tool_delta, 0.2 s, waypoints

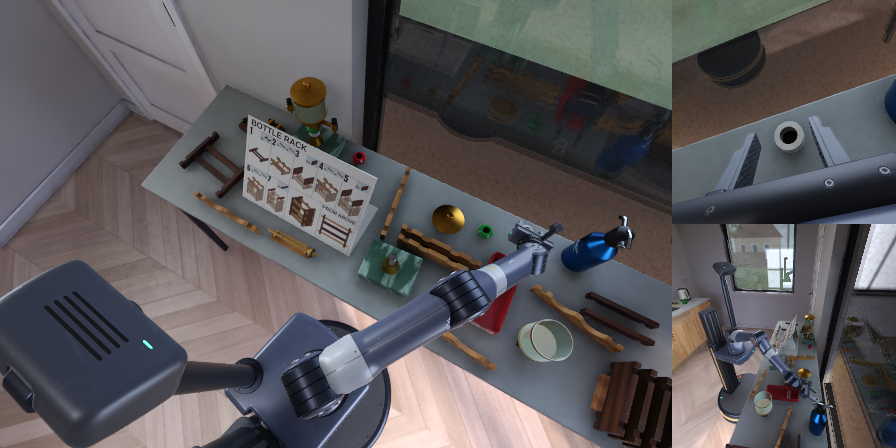R 563 1081 414, 40 67 62, 84 1 -55, 56. Base. Camera 1934, -4 92 38, 100 4 0

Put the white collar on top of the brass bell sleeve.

R497500509499500501500
